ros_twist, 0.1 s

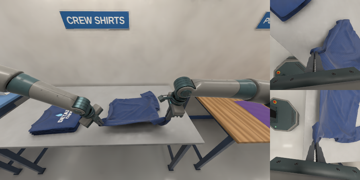R 505 -205 1010, 17 0 -98, 98 -3 17, 6. L 529 240 912, 27 -10 -96, 81 -52 28, 4. Base. Head 0 35. Camera 144 0 1474, 82 0 -58, 0 -100 0

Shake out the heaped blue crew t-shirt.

right_twist: {linear: {x: -0.120, y: 0.000, z: -0.114}, angular: {x: 0.00, y: 0.14, z: 0.03}}
right_gripper: {position: 0.006}
left_twist: {linear: {x: -0.089, y: 0.008, z: -0.092}, angular: {x: 0.07, y: 0.14, z: -0.02}}
left_gripper: {position: 0.000}
cmd_vel: {linear: {x: 0.000, y: 0.000}, angular: {z: 0.00}}
head: {pan: 0.00, tilt: 0.00}
